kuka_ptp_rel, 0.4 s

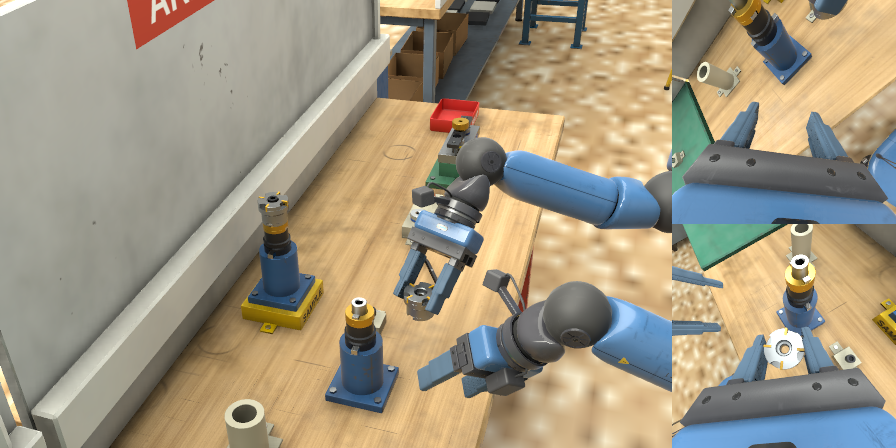R joints -10 15 99 31 -81 139, 594 -9 134, 39 58 -71, 83 -56 -1, 49. L joints -4 -2 117 12 -74 115, 547 140 110, 63 -24 -74, -76 -41 -51, 68. Torso joints 729. Camera 563 915 849, 13 -83 -53, -99 -13 -5

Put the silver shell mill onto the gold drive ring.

R: PTP_REL {A1 1.32, A2 12.54, A3 -10.41, A4 8.13, A5 -11.42, A6 -12.11}
R: GRIP(38.5)
